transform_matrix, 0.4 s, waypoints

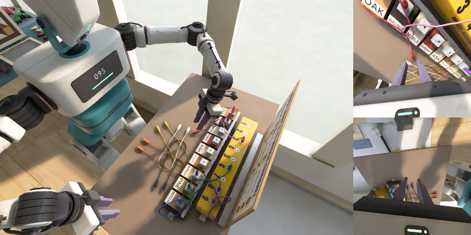R 400 -297 170, 7 25 -97, -96 26 0, 33. L 453 180 74, -21 -22 -95, 73 -68 0, 33. Base. Camera 655 -271 788, -35 49 -80, 84 53 -4
right matrix: -0.256 -0.964 0.065 0.400 -0.931 0.265 0.253 -0.297 -0.261 0.004 -0.965 0.170; gripper: 0.033
left matrix: 0.647 0.733 -0.210 0.453 0.698 -0.680 -0.223 0.180 -0.307 -0.003 -0.952 0.074; gripper: 0.033
base: 0.000 0.000 0.000

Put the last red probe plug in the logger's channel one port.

right matrix: -0.256 -0.964 0.065 0.400 -0.930 0.264 0.254 -0.297 -0.262 0.004 -0.965 0.170
left matrix: 0.718 0.668 -0.197 0.447 0.641 -0.744 -0.187 0.169 -0.272 0.008 -0.962 0.017
